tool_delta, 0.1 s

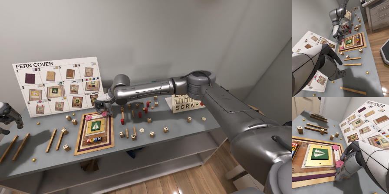R -235 515 434, -7 99 -15, -96 -3 28, 16, tips 16 28 122, 18 73 124, 7 48 73, -11 45 65. L -509 388 253, 0 100 0, -73 0 -69, 11, tips 15 -31 134, 17 -69 136, 7 -47 80, -11 -44 71. Base. Head -13 41. Camera 540, 0 66 75, 100 0 0

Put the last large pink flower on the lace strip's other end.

R499500506500500500485t500504499i500497499m500500500r500500500 L500500500500500500501t499500500i500500500m499500500r500500500 B500500500
